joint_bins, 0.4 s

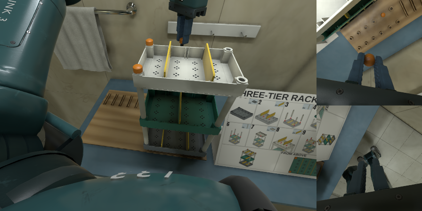R joints 131 71 -121 131 -76 88 -99, 331 -279 253, 1 0 -100, -43 -90 -1, 14. L joints 121 26 -114 64 -61 94 5, 560 197 366, 0 0 -100, 47 88 0, 19. Torso joints 404. Base. Head 29 47. Camera 99 38 552, 60 33 -73, 48 -88 0

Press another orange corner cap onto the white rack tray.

128 128 128 128 128 128 128 32 151 103 144 127 148 150 175 1 128 128 128 128 128 128
